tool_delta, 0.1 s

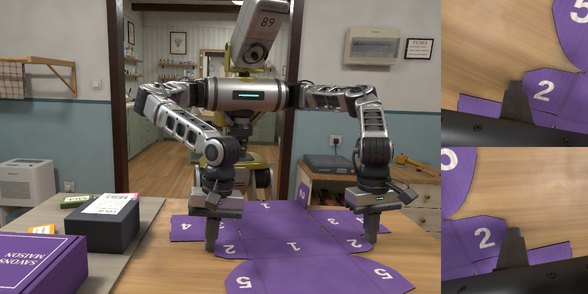R -12 340 578, -10 100 -1, -99 -10 -13, 0. L 365 339 629, 10 100 1, -99 10 -13, 0. Base. Camera 355, 1 21 98, 100 -3 0

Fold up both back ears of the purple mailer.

R500497490497500500500 L499503491502500500501 B500500500
